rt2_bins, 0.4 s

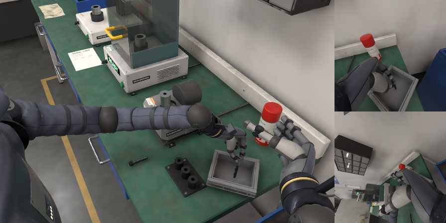R 566 -166 445, 0 100 8, 93 4 -38, 96, tips 15 -12 123, 21 106 124, 4 106 125, -13 107 122, -28 104 102. L 687 -15 110, 7 -41 -91, -99 -15 0, 0, tips 15 -36 124, 16 -55 126, 6 -45 63, -10 -43 56, -22 -42 51. Camera 201 -424 834, 36 66 -66, 88 -48 0

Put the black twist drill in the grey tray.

0 128 128 128 128 128 128 0 128 128 128 128 128 128 128 128 128 128 128 128 128 128 128 128 128 125 128 128 128 255 128 128 128 128 128 128 128 128 128 128 128 128 128 128 128
